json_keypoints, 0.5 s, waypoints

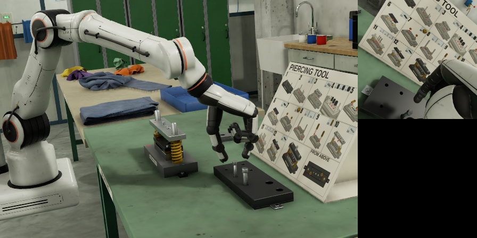R 565 -467 90, 0 0 -100, 100 -9 0, 19, tips 21 38 177, 22 96 179, 9 61 105, -14 57 94, -30 56 84. Base. Camera 129 -1501 469, 27 93 -24, 95 -30 -9
{"arm": {"points": [564.9, -467.2, 209.5, 545.7, -465.6, 89.5, 584.7, -469.3, 89.6], "thumb": [21.5, 38.0, 176.9], "index": [21.6, 95.6, 178.8], "middle": [9.2, 61.3, 105.1], "ring": [-14.0, 57.3, 93.6], "little": [-30.1, 55.7, 84.5]}, "base": [0.0, 0.0, 0.000]}

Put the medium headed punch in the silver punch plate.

{"arm": {"points": [564.9, -467.2, 191.7, 554.0, -466.5, 71.7, 576.5, -468.5, 71.7], "thumb": [21.6, 48.0, 176.9], "index": [22.8, 80.1, 178.9], "middle": [9.2, 61.4, 105.3], "ring": [-14.0, 58.0, 92.9], "little": [-30.4, 55.8, 83.8]}, "base": [0.0, 0.1, 0.000]}
